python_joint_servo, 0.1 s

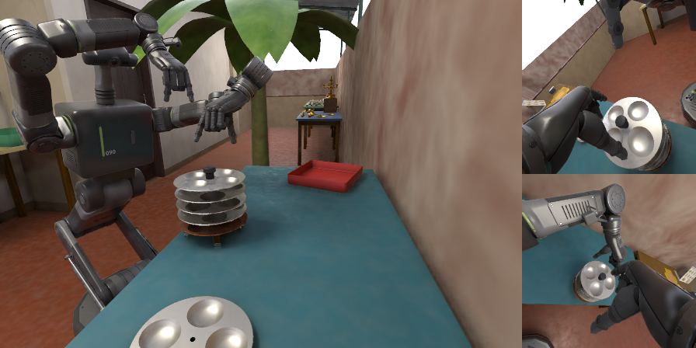R joints 144 12 -85 92 -83 96 -100, 435 36 385, 0 0 -100, 100 0 0, 72, tips 15 -12 123, 16 105 124, 6 44 75, -10 40 66, -21 39 60. L joints 109 11 -68 39 124 -97 -66, 588 29 275, -7 -17 -98, 26 95 -18, 72, tips 15 12 123, 16 -105 124, 6 -44 75, -10 -40 66, -21 -39 60. Torso joints 176. Base. Camera 1149 -514 407, -57 76 -30, 81 59 -3
right.servo_j([2.506, 0.208, -1.484, 1.599, -1.453, 1.679, -1.741])
right.gripper.move(0.072)
right.move_thumb(0.015, -0.012, 0.123)
right.move_index(0.016, 0.105, 0.124)
right.move_middle(0.006, 0.044, 0.075)
right.move_ring(-0.010, 0.040, 0.066)
right.move_little(-0.021, 0.039, 0.060)
left.servo_j([1.899, 0.190, -1.190, 0.673, 2.157, -1.700, -1.151])
left.gripper.move(0.072)
left.move_thumb(0.015, 0.012, 0.123)
left.move_index(0.016, -0.105, 0.124)
left.move_middle(0.006, -0.044, 0.075)
left.move_ring(-0.010, -0.040, 0.066)
left.move_little(-0.021, -0.039, 0.060)
torso.move(0.176)
base.move(0.000, 0.000, 0.000)

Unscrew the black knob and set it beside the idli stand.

right.move_index(0.016, 0.106, 0.124)
left.servo_j([1.959, 0.109, -1.253, 0.594, 2.136, -1.715, -1.163])
left.move_index(0.016, -0.106, 0.124)
left.move_middle(0.006, -0.043, 0.076)
